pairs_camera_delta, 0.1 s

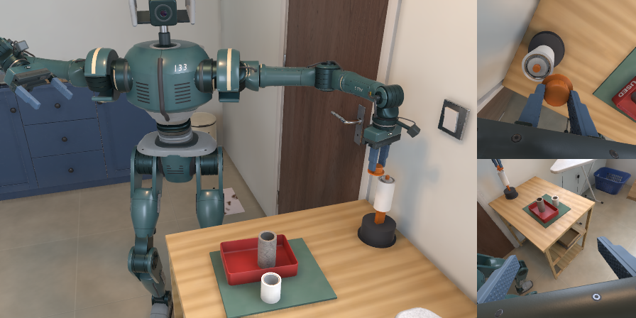R -517 -167 1188, 75 66 -7, -38 34 -86, 110. L 406 16 1250, -1 89 46, -82 26 -51, 33. Base. Camera 859, 0 -89 -46

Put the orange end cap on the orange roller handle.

R: position x=+0 y=+0 z=+0 | L: position x=+32 y=+1 z=+5 rotation rx=+0.0 ry=+2.0 rz=+0.5 grip=-8 | base forward=+0 left=+0 turn_left=+0.0
